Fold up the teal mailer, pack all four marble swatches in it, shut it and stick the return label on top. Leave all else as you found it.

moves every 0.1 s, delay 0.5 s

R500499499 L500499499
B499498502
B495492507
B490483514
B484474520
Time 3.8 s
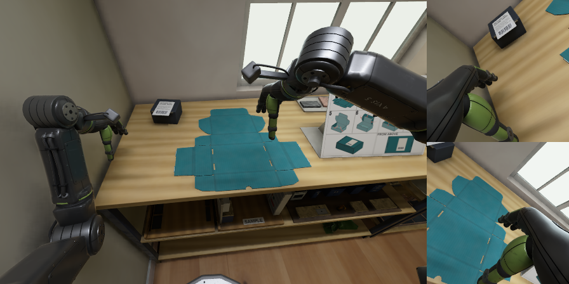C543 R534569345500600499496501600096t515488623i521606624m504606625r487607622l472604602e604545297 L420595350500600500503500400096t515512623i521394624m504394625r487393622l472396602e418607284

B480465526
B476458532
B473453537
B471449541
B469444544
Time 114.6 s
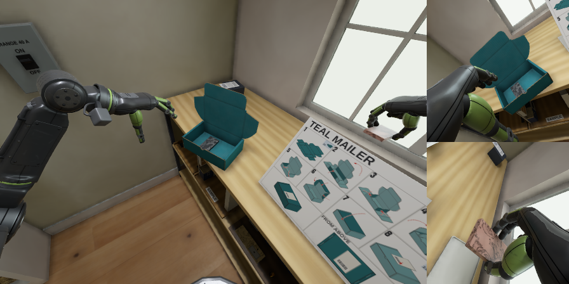C543 R626577351520597512458497591047t513512624i524576626m506573626r490543556l478542551e629548252 L457576349519597517430526434096t515512623i521394624m504394625r488393622l473399604e388581283

R445499494500491500500
R445503493500491501500
R445506492500492501500e495495512
R444506491500492500500e494494514
R444505491500491500500e492492517
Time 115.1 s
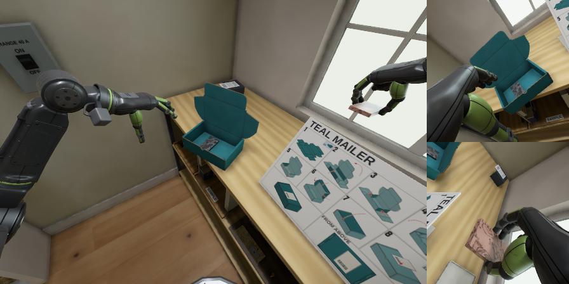C543 R602561353518597514449497586048t513512624i524577626m506573626r490543556l478542551e627543261 L457576349519597517430526434096t515512623i521394624m504394625r488393622l473399604e388581283

R445507491500491501500
R446508493500491501500
R446512496500491500500
R449517502500492500500
R453524509500495500500
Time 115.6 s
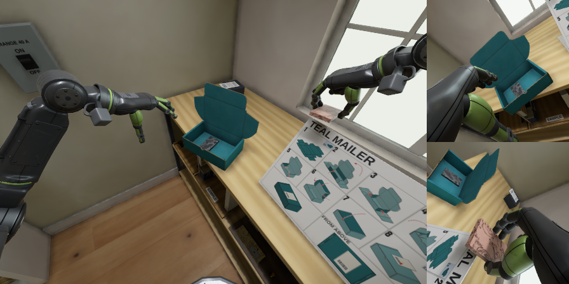C543 R572564350516597517436497577048t513512624i524577626m506573626r490543556l478542551e624540268 L457576349519597517430526434096t515512623i521394624m504394625r488393622l473399604e388581283

R460531515500497501500e478503530
R466536520500498501500e478506528
R471538523500498500500
R473538525
R474539525501499501500
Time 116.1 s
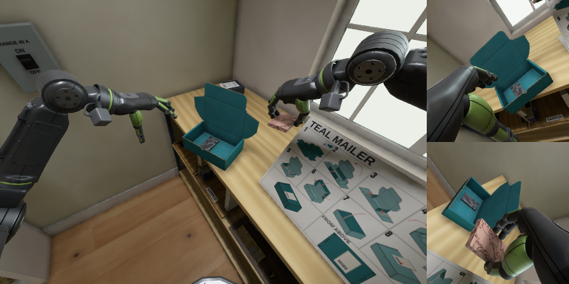C543 R546571349513597519425497566048t513512624i524577626m506573626r490543556l478542551e618539279 L457576349519597517430526434096t515512623i521394624m504394625r488393622l473399604e388581283

R474540525501499501500
R474539526501499500500
R474539526501498500500e468518521
R474540526e466519519
R475539526501499500500e462523518
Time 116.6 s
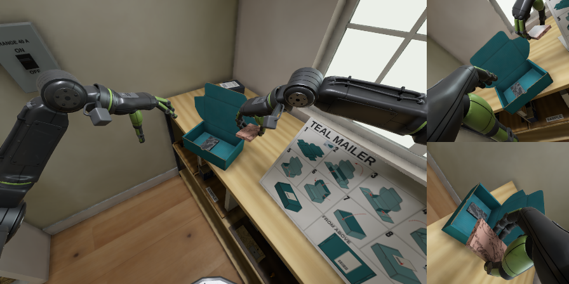C543 R526593362512597519422498563048t513512624i524577626m506573626r490543556l478542551e602545298 L457576348519597517430526434096t515512623i521394624m504394625r488393622l473399604e388581282

R481530519e469519513
R492513509
hold
hold
hold
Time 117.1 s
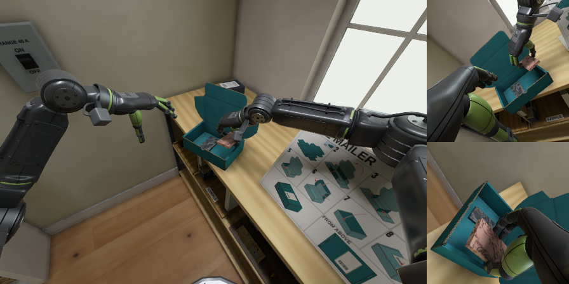C543 R512615376512597519421497561048t513512624i524577626m506573626r490543556l478542551e584556309 L457576348519597517430526434096t515512623i521394624m504394625r488393622l473399604e388581282

hold
R501499500
R502499500
R502499499
hold
